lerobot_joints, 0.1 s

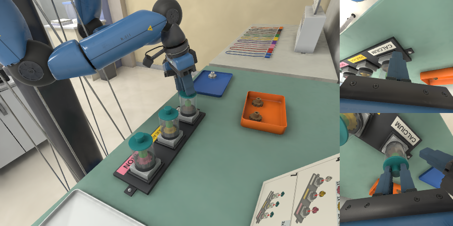R joints -45 9 99 -1 -94 3, 410 108 127, 18 16 -97, -67 74 0, 20. L joints 10 -21 114 23 -80 -61, 362 176 64, 29 -35 -89, 77 64 0, 0. Torso joints 831. Base. Camera 574 -387 403, -35 74 -58, 92 39 -7
{"right_j1.pos": -44.6, "right_j2.pos": 9.1, "right_j3.pos": 98.6, "right_j4.pos": -0.6, "right_j5.pos": -93.6, "right_j6.pos": 2.7, "right_grip.pos": 21, "left_j1.pos": 9.9, "left_j2.pos": -21.4, "left_j3.pos": 114.4, "left_j4.pos": 23.5, "left_j5.pos": -79.8, "left_j6.pos": -61.5, "left_grip.pos": 0, "t1.pos": 830.6, "forward.pos": 0.0, "left.pos": 0.0, "turn_left.pos": 0.0}

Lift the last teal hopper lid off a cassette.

{"right_j1.pos": -44.6, "right_j2.pos": 9.2, "right_j3.pos": 99.2, "right_j4.pos": -0.5, "right_j5.pos": -94.3, "right_j6.pos": 2.7, "right_grip.pos": 0, "left_j1.pos": 9.9, "left_j2.pos": -21.4, "left_j3.pos": 114.4, "left_j4.pos": 23.5, "left_j5.pos": -79.8, "left_j6.pos": -61.5, "left_grip.pos": 0, "t1.pos": 830.6, "forward.pos": 0.1, "left.pos": -0.1, "turn_left.pos": 0.0}
